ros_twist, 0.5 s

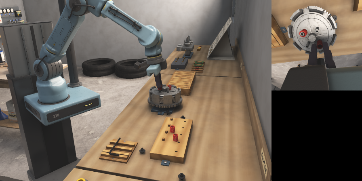R 585 272 111, 15 9 -98, 53 -85 0, 16. Base. Camera 1305 -438 460, -73 59 -35, 64 77 -5

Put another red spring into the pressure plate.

twist: {linear: {x: 0.000, y: 0.000, z: -0.018}, angular: {x: 0.00, y: 0.00, z: 0.00}}
gripper: {position: 0.009}
cmd_vel: {linear: {x: 0.000, y: 0.000}, angular: {z: 0.000}}
